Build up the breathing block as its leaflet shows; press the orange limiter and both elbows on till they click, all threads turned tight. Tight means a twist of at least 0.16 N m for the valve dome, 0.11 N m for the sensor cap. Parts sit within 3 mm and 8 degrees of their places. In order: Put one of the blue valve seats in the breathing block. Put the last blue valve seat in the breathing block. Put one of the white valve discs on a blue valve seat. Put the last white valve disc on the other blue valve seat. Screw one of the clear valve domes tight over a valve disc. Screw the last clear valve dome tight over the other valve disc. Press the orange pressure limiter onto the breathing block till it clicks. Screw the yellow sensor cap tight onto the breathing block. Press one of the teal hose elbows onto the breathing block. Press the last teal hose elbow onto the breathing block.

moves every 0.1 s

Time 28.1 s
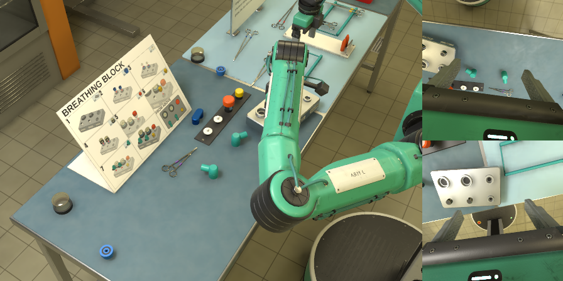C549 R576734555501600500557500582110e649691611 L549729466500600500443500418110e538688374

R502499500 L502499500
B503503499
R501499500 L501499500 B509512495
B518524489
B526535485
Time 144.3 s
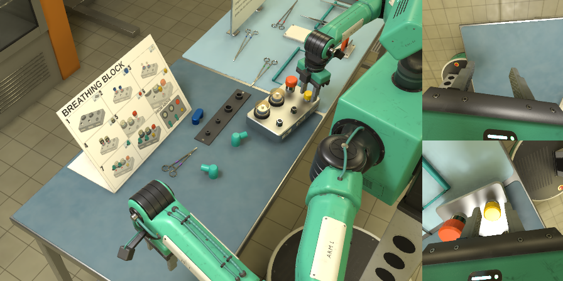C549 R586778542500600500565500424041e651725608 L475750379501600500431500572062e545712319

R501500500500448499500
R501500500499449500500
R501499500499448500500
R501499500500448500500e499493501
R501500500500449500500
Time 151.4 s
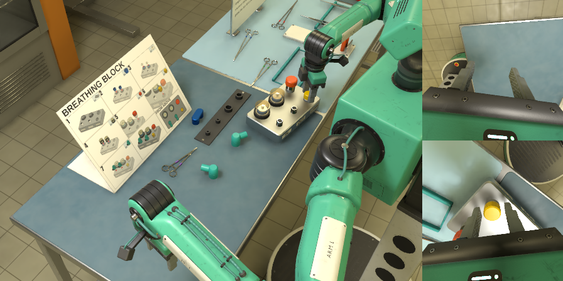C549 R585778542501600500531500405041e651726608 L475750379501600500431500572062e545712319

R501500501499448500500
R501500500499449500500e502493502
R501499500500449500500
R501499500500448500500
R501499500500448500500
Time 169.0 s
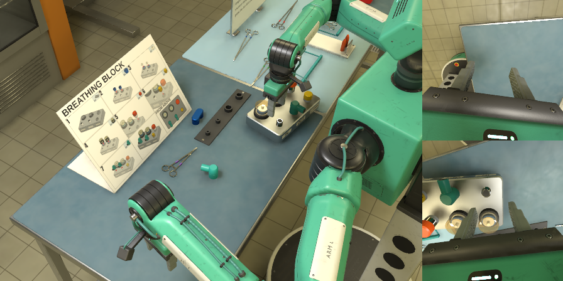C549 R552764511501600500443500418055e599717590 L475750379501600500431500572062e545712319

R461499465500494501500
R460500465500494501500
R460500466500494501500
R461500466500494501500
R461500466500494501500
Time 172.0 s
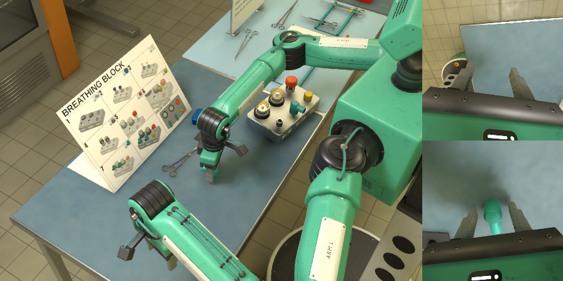C549 R505790469500600500471500404055e564727542 L475750379501600500431500572062e545712319

hold
R501498500500500500460
R501498500500500500460
R502499500500500500460
R502499500500500500471
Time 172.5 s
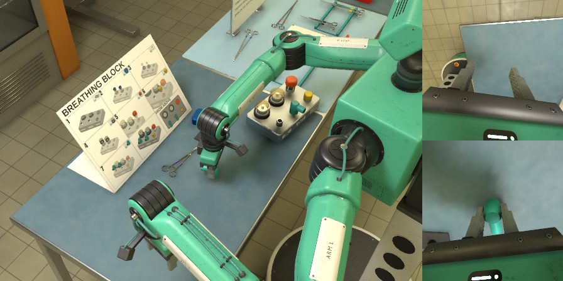C549 R505790469500600500471500404028e564727541 L475750379501600500431500572062e545712319

R501497500500499500500
R501489500500495500500
R502479500500489500500
R505475503500480500500
R510476507500473500500
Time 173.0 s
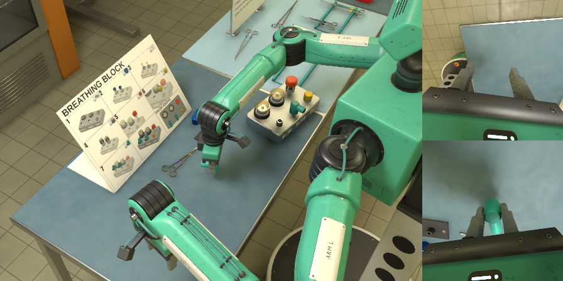C549 R505784469500600500483500401028e564722543 L475750379501600500431500572062e545712319

R517479512500469500500
R522484516500466500500
R525488518500466500500
R526489519500466500500
R526490519500465500500
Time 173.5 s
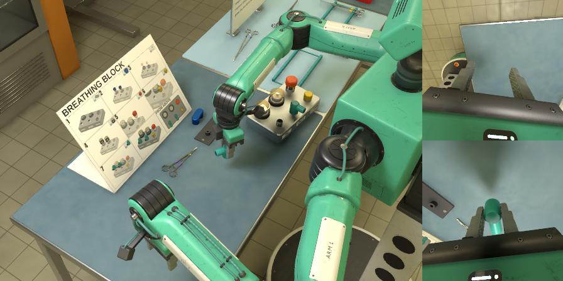C549 R517774478499600500549501413028e569717556 L475750379501600500431500572062e545712319

R525492519500466499500
R526492520500466499500
R526492520500466499500
R526493520500465500500
R527493520500465500500
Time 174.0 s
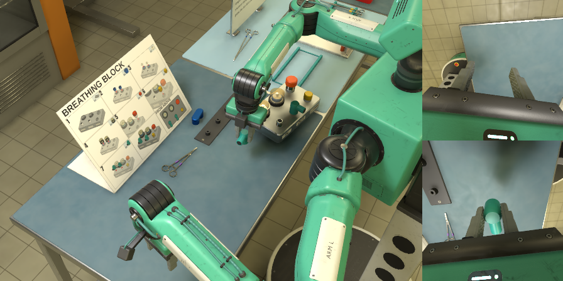C549 R530770489500600500592500461028e578714570 L475750379501600500431500572062e545712319

R527494519500466500500
R526494519501466499500
R526495520501465499500
R527495520500466500500
R527496520500466500500
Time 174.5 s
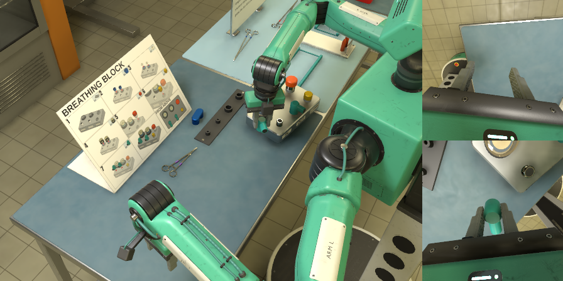C549 R544768500500600500597501524028e589712582 L475750379501600500431500572062e545712319

R527497521500465500500
R526499520501465499500
R526501519501467499500
R523502517500471500500
R518502514500476500500
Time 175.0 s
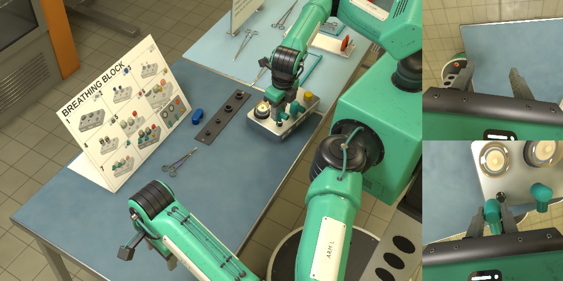C549 R556768510500600500568500573028e602712592 L475750379501600500431500572062e545712319

R511501508500487500500
R504500502500496500500
hold
R501499500
R502500501
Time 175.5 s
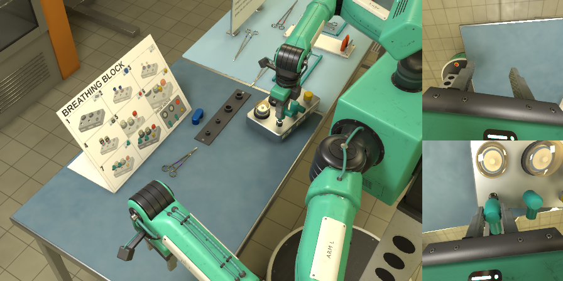C549 R559768512500600499555500584028e605712594 L475750379501600500431500572062e545712319

R501505501500500500500
R500511501
R500512501
R501510500
R502507500500504500500
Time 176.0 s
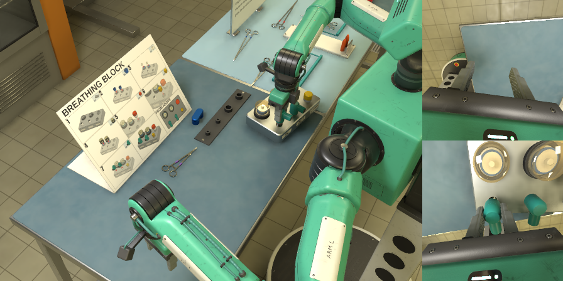C549 R559773513500600499555500584028e605715594 L475750379501600500431500572062e545712319

R502506500500508500500
R501506500500510500500
R501506500500510500500
R501506500500506501500
R501506500500502501500
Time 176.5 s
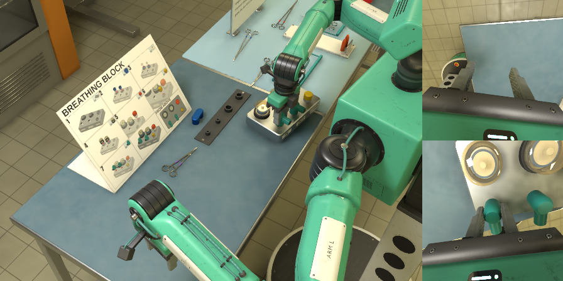C549 R559777513500600500567500575028e605718594 L475750379501600500431500572062e545712319

R501506500
R501506500
R501508500
R501510500
R501512500
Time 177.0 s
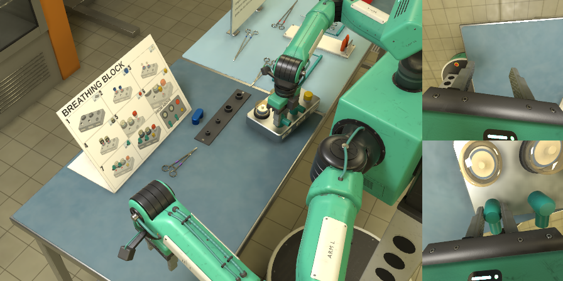C549 R559778513500600500567500574028e605719594 L475750379501600500431500572062e545712319

R501513500
R501513500
hold
hold
R501508500
R501504500
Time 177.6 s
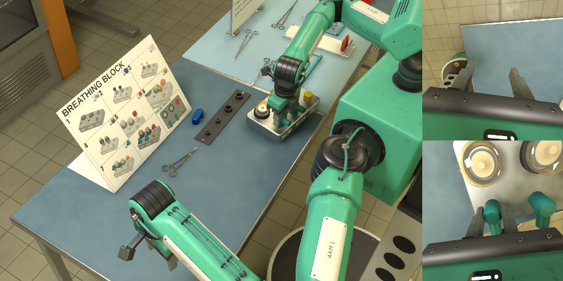C549 R559779513500600500567500574028e605719594 L475750379501600500431500572062e545712319

R501500499
R501497499
R501496499
hold
hold
R501496499500500500515
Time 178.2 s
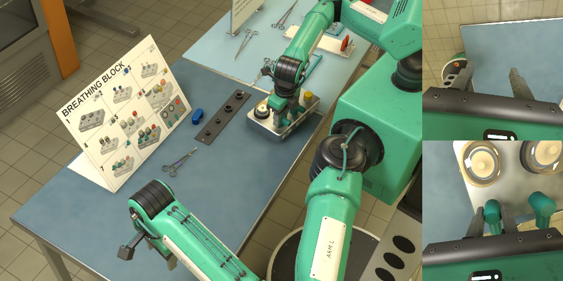C549 R559779513500600500567500574028e605719594 L475750379501600500431500572062e545712319

hold
hold
hold
R502493501
R502480501
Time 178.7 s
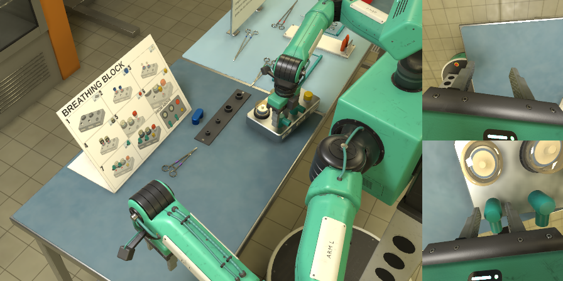C549 R559777513500600500567500574043e605718594 L475750379501600500431500572062e545712319

R501467500500500500540
R502459499500500500540
R505456496500500500540
R510457491499500500536
R516460486
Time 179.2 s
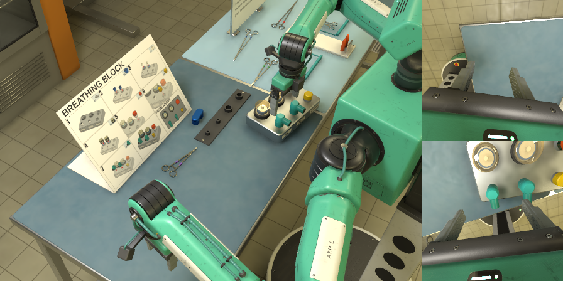C549 R561756511500600500567501574109e604706594 L475750379501600500431500572062e545712319

R520465483
R520475482
R518489484
R514498489
hold
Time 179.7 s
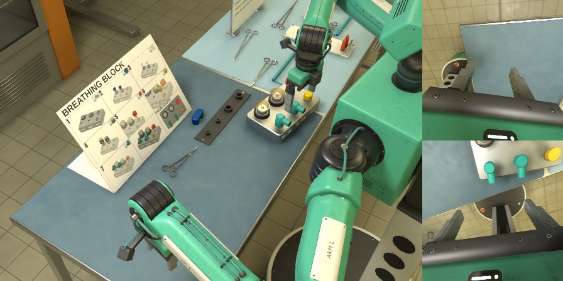C549 R570745503500600500567501574109e601699591 L475750379501600500431500572062e545712319

R503500499
hold
hold
R501499500
hold
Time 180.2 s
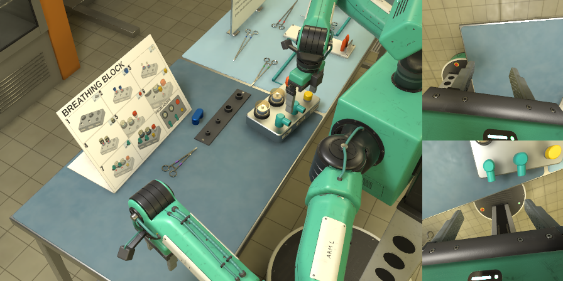C549 R570745503500600499567501574109e600699591 L475750379501600500431500572062e545712319

hold
hold
hold
hold
hold
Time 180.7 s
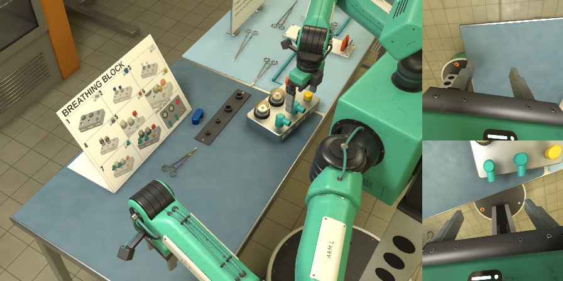C549 R570745503500600499567501574109e600699591 L475750379501600500431500572062e545712319

done
